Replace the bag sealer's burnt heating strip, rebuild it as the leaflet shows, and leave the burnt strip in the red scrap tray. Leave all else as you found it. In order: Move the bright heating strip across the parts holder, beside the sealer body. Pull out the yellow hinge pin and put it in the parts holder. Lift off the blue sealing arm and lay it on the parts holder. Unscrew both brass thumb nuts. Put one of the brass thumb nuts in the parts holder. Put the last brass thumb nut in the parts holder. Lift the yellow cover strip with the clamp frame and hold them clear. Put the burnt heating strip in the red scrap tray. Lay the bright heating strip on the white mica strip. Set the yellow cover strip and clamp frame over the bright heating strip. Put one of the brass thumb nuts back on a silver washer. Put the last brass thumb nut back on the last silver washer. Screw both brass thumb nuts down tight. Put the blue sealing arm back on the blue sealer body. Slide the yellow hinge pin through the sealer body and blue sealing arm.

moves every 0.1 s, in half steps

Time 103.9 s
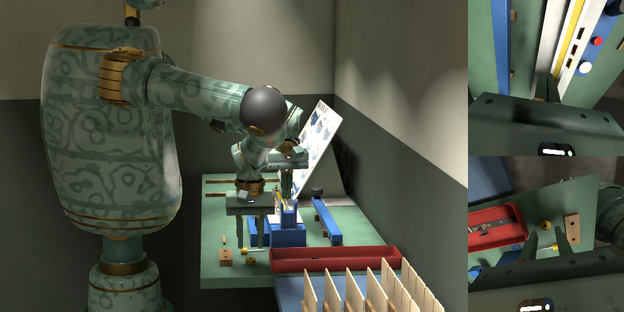C512 R512641646500600500400500497034e517551583 L537631714499600499400499497001e494584772

L501502499
L500502500
L499502501
L497502503
L496502504
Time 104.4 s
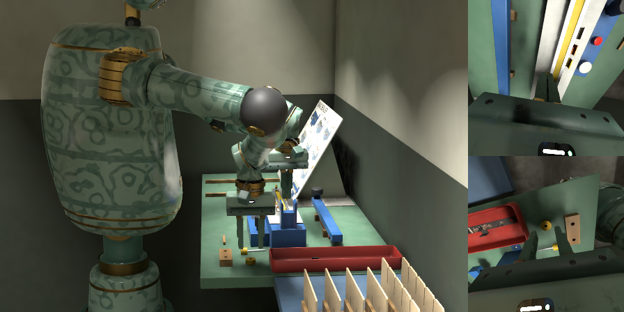C512 R512641646500600500400500497034e517551583 L537631715500600500400500497001e494584773

L494502505
hold
hold
L500502500
L501502499
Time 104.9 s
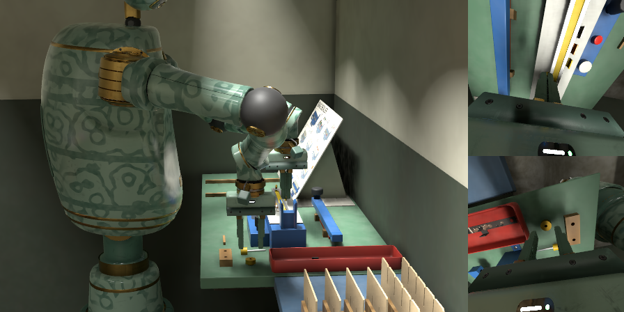C512 R512641646500600500400500497034e517551583 L537631715500600500400500497001e494584773

hold
L501500499
hold
hold
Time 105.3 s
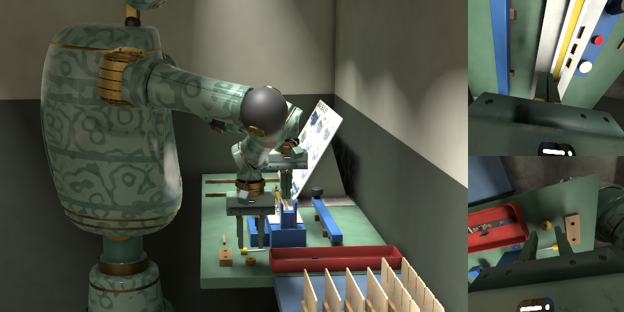C512 R512641646500600500400500497034e517551583 L537631715500600500400500496001e494584773

L499500499499500499511
hold
L500500500
L500500500
L500498500
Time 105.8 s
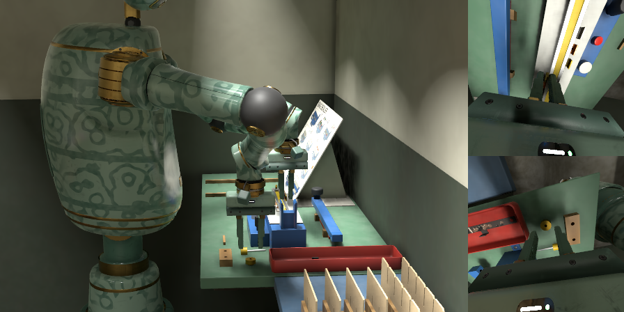C512 R512641646500600500400500497034e517551583 L537631714500600500400500496012e494584773

L500482500
L500466506500500500507
L494462532e496482528
L488468562500500500509
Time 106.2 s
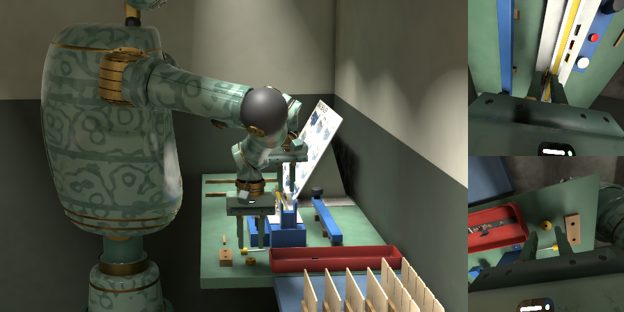C512 R512641646500600500400500497034e517551583 L537625717501600500400501497019e494581776

L485482588
L485492603501500501508
L481496608
L483500607e436484560
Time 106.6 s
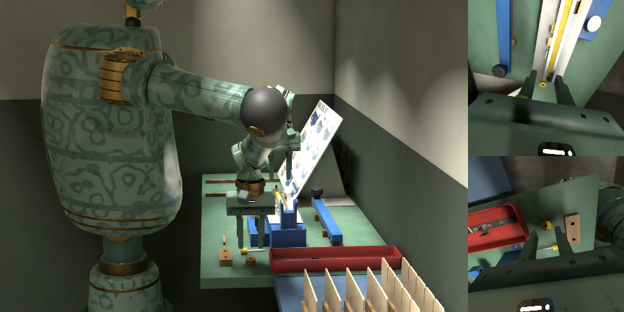C512 R512641646500600500400500497034e517551583 L533623738500600500400500497036e484577791

L486520601e434496546
L487544587
L491564556
L496576528
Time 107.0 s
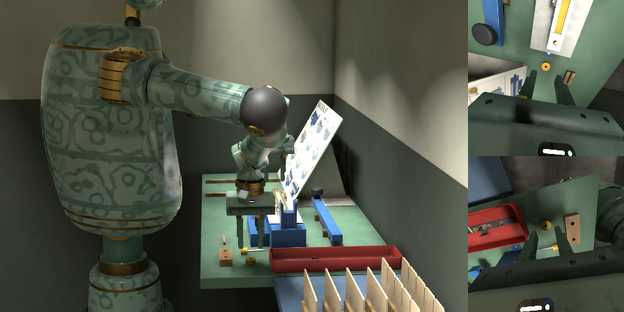C512 R512641646500600500400500497034e517551583 L531631756500600500400500497036e472577798

L498562510
L498540504
L499520501
hold
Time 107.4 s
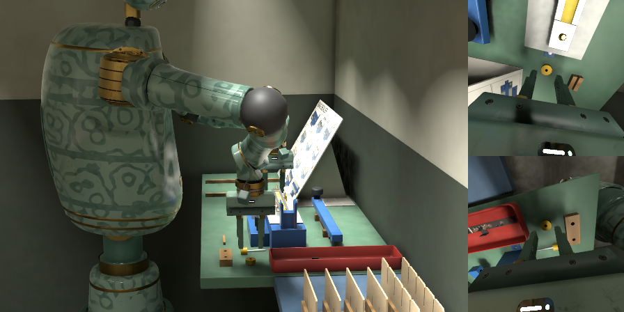C512 R512641646500600500400500497034e517551583 L531641758500600500400500496036e470581796

hold
hold
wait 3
R499520499 L499518499500500500497
R499538496 L497538497
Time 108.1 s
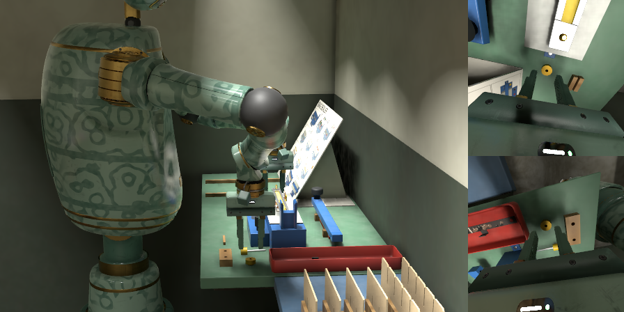C512 R512642646500600500400500497034e517552583 L531643757500600500400500496033e470582796

R499542496 L496544498
R500534497 L499534499
R499520499 L499520499
hold
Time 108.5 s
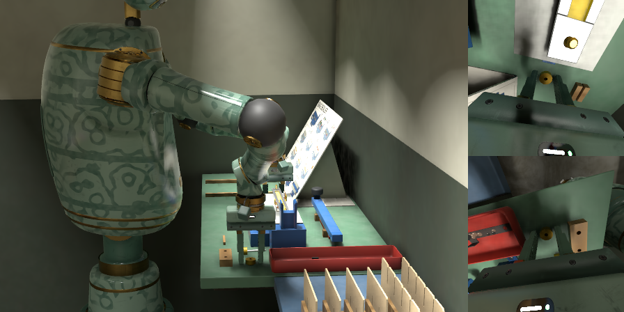C512 R512650645500600500400500497034e516557584 L531650757500600500400500496033e469585794

hold
R499500501500498500481 L500498500500500500482
hold
hold
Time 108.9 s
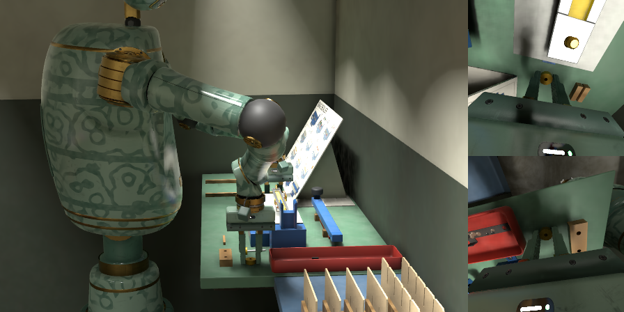C512 R512650646500600500400500496024e516557584 L531650757500600500400500496022e469585793

hold
hold
L499498501500500500492
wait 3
R500478500 L500480500
R500454500500496500500 L499456499500494500500
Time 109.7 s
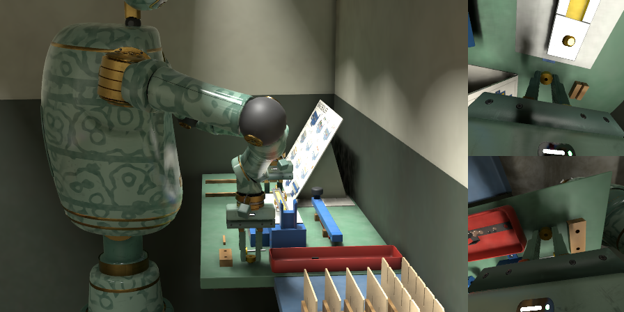C512 R512647646500600500400500495024e516556584 L531647757500600500400500496022e469584794

R500424500500472500500 L500430500500470500500
R501404501500446500500 L500410497500444500500
R505396514501424501500 L500400497500422500500
R507404534500410503500 L500408494500410500500
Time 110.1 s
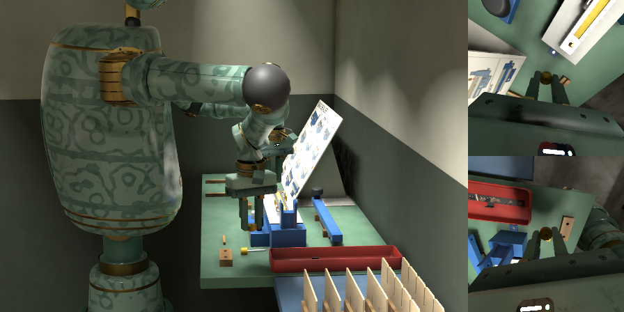C512 R513627648500600501411501454024e518540583 L531629757501600500412501453022e471576799

R513432566499402501500 L501432486499404501500
R523464595500400500500 L501460477499402501500e521482500
R530486608500402500500 L503484473500402500500e520496493
R534492607503404500500 L502496469499402499500
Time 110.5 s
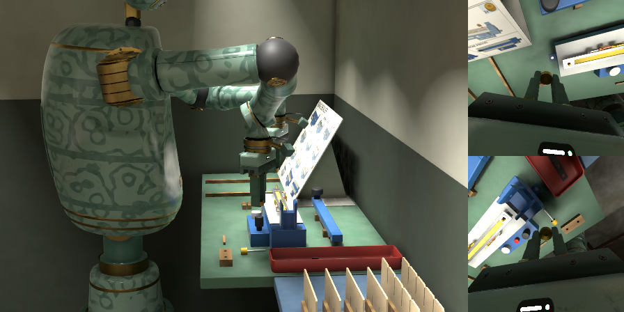C512 R517620665500600499457499409024e524530602 L531621753500600501457501410022e476571799

R542496586503402500500 L502498466499402499500
R553500562503398500500 L502498466499402499500
R559504539501404499500 L502498466500402500500
R557504522501416499500 L503498468500404500500
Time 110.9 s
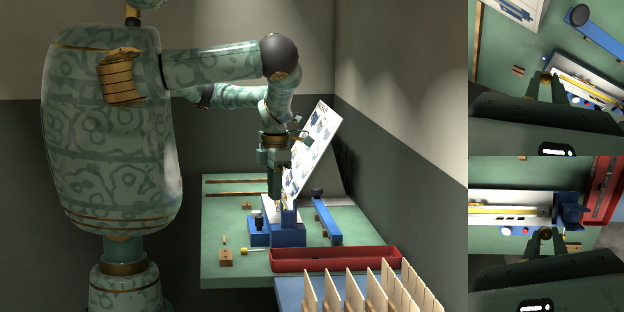C512 R529620680500600500536500407024e525529617 L531621745500600501537501407022e480570797

R546502512501436499500 L502498472499410499500
R528502507501458499500 L500498473499420499500e515502489
R511500503500478500500 L500498479499440499500
R503500500 L499500487500462500500
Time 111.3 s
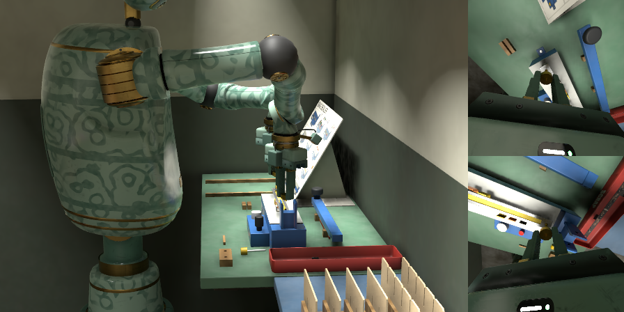C512 R535621681500600500560500420024e525529619 L532621740500600500578500438022e484570795

L500500494499482501500
L500498497
hold
L497498500501500499500
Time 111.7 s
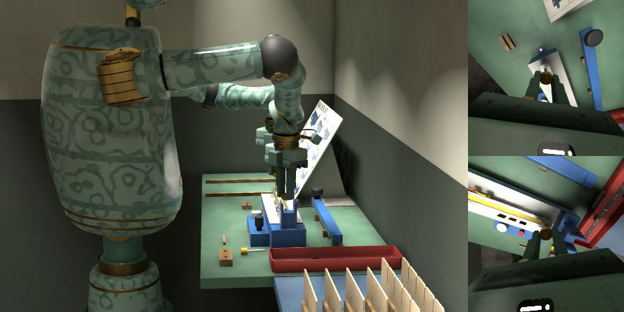C512 R535621681500600500560500420024e525529619 L532621740500600500581500442022e485569794

hold
hold
R500498500 L500500500
hold
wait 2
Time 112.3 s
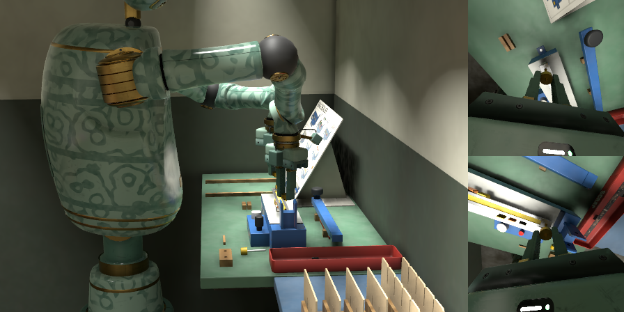C512 R535621681500600500559500420024e525529619 L532621740500600500582500442022e485569794

R499512499 L499512499
R499526499 L497526500
R497530500 L499530501
R497524500 L499526501
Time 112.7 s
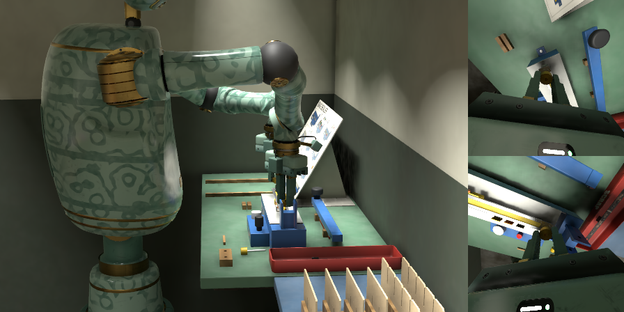C512 R535626681499600500559500420024e525532620 L532627740500600500582500442022e484572794

R497520500 L499520499
R500514500 L499514499
R500508500 L500508500
hold
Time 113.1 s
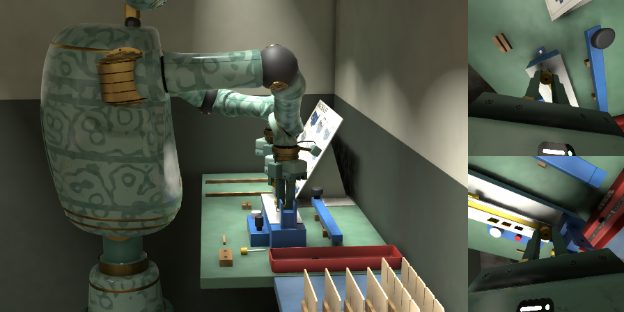C512 R534628681500600500559500419024e525534621 L532629739500600500582500442022e483573793

hold
R500500500501524499500 L499504501500526500500
R500502500501554499500 L499504501500554500500
R500502500500586500500 L500504500500586500500
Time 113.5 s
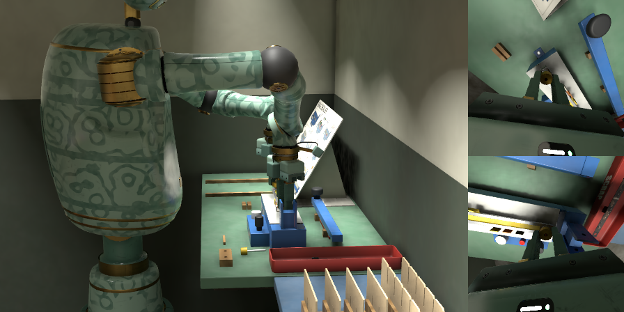C512 R534628681500600501543500410024e525535620 L532629739500600500569500428022e483573793

R500502500500608500500 L500504500500608500500e495514494
R501502499500618500500 L500504500500618500500
R501502499500620500500 L500504500501620501500
R501502499500622500500 L500504500501622501500
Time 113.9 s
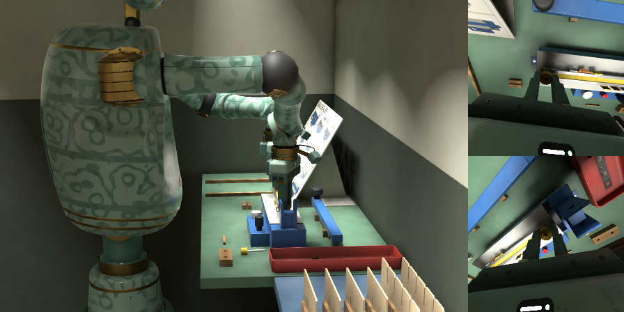C512 R534628681501600501451501413024e525538619 L532629739500600500481500402022e482575793

R501502499499620501500 L500504500501620501500e495514494
R500502497499620501500 L500504500501620501500
R500502497500622500500 L500504500501624501500
R500502497500622500500 L500504500501622501500
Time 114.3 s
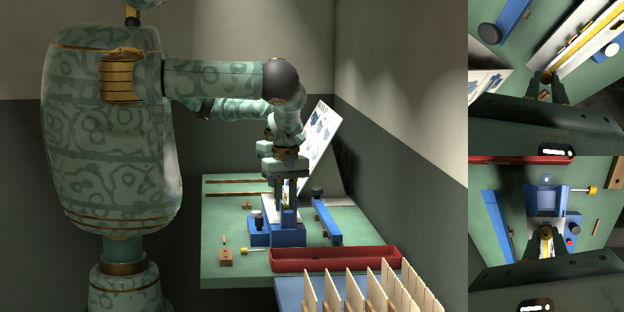C512 R535628681501600501401501483024e525541617 L532629739500600500411500454022e481577792

R500502497499622501500e499530487 L500504500500620500500e495516494
R500502497499622501500 L500504500500622500500
R499502496500620500500 L500504500503622500500
R499502496500622500500 L500504500500622500500
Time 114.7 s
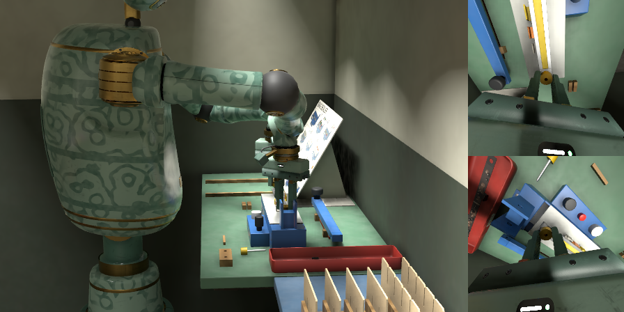C512 R535628681501600501426500567024e525547614 L532629739500600500409500541022e481580791

R497502497499622501500 L500504500500622500500e493516490
R497502497499620501500 L500504500500620500500
R497502497499622501500 L500504500500622500500
R497502497499622501500 L500504500501622499500e495516491
